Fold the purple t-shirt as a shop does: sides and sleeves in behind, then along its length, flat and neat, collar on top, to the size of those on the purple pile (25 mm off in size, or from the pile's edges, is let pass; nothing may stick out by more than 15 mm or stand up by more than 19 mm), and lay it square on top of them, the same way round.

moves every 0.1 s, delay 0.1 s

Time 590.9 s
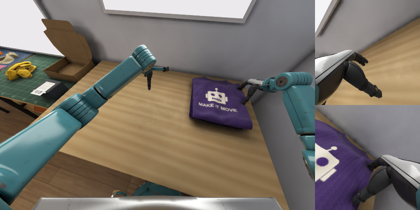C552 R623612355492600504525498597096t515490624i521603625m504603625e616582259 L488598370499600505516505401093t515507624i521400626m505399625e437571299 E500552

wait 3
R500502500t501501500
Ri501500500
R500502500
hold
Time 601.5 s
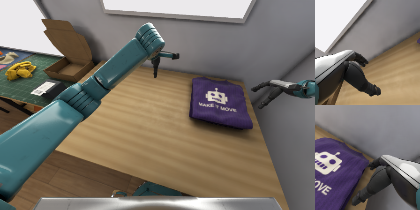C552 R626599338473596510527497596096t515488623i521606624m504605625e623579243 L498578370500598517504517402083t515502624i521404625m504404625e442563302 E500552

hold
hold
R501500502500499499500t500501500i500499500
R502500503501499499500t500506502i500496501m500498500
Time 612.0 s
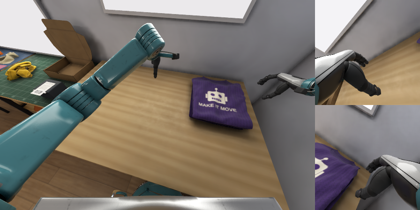C552 R634594345480594527519476595073t515503625i521591626m504591626e624578243 L498578370500599517504517402083t515502624i521404625m504404625e442564302 E500552

R488495478492504503500t500497500i500503500m500503500
R491497485495503503500t500496500i500504500m500504500
R494498491497502502500
hold
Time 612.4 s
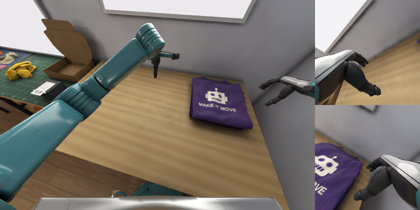C552 R628592336477596519526488596085t515497624i521597626m504596626e626577237 L498578370500599517504517402083t515502624i521404625m504404625e442564302 E500552

hold
R500500500
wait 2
R499500501 L499500500 B500500499
R497500503 L497500500500499500500 B500500498
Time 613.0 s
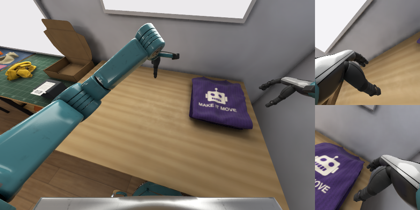C552 R628592334476596517527489596088t515495624i521598626m504598626e626577237 L498578370500598517504517402083t515502624i521404625m504404625e442563302 E500552

R496500505500499500500 L494500500 B500500496
R494500506500498500500 L492500500500499500500 B500500494
R493500507 L491500499500498500500 B500500492
R491500509500498500500 L489500499 B500500490
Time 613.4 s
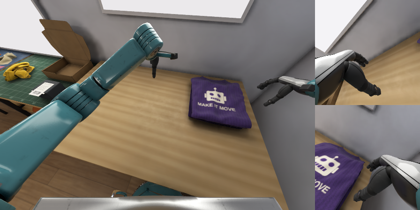C552 R626592336476596517525489596088t515495624i521598626m504598626e626576238 L496578370499598517505517402083t515502624i521404625m504404625e441564302 E500552

R489500510500497500500 L486500500500498500500 B500500489
R487500511500497500500 L484500500500497500500 B500500487
R486500512500497500500 L483500499500496501500 B500500486
R485500514500497501500 L482500498500497501500e486500499 B500500484
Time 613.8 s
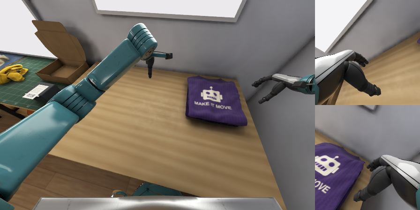C552 R621592340476596516522490597088t515495624i521598626m504598626e626576242 L491578370499598517509517402083t515502624i521404625m504404625e437565302 E500552

R483500515500497501500 L480500498500497500500e484500498 B500500483
R481500515500496500500 L478500498500496500500e484502497 B500500482
R480500516500496500500 L477500497500495500500 B500500481
R479500517500496500500 L476501497500495500500 B500500480
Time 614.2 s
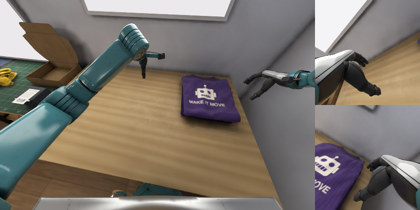C552 R614592346474596514517490598088t515495624i521598626m504598626e624576249 L482578370498598518513518403083t515502624i521404625m504404625e431566301 E500552

R477500517501495500500 L475500496499496500500 B500500479
R476500517501495500500 L473500496499496500500 B500500478
R476500517500495500500 L473500495500495500500 B500500477
R475500517500495500500 L473500494500495500500 B500500476
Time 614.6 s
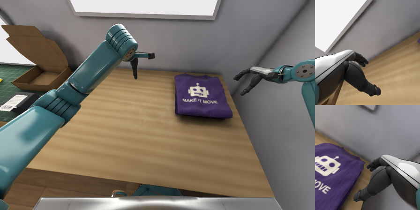C552 R605592354473596513510489599088t515495624i521598626m504598626e620577257 L472578368497599517520517403083t515502624i521404625m504404625e424567299 E500552

R474500517500495500500 L472500494500495500500 B500500476
R473500517500495500500 L472500493500495500500 B500500476
R472500517500495500500 L472500493500495500500e480500492 B500500476
R472500516500495500500 L472500492500495500500 B500500476
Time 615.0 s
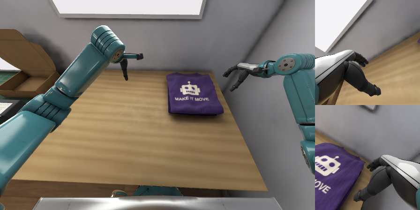C552 R594592361473596510503490599088t515495624i521598626m504598626e614578266 L460578365496598517527518405083t515502624i521404625m504404625e416569296 E500552

R472500515501495500500 L473500492500495500500 B500500476
R472500515501495500500 L473500491499495500500 B500500476
R473500514500496500500 L473500491499494501500 B500500476
R472500513500496500500 L474500491500495501500 B500500477
